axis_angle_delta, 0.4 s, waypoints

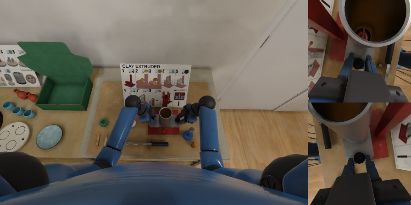R 428 -147 125, 0 42 -91, 100 0 0, 32. L 428 9 125, 0 -42 -91, -100 -1 0, 32. Base. Camera 98 1 940, 48 0 -88, 1 -100 0

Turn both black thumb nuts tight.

right position: 0.6 1.0 0.0; rotation: 0.23 0.50 -0.84 0.3
left position: 0.6 1.0 0.0; rotation: -0.69 0.43 -0.59 0.2; gripper: 3.2
base: -0.1 -0.1 -0.1
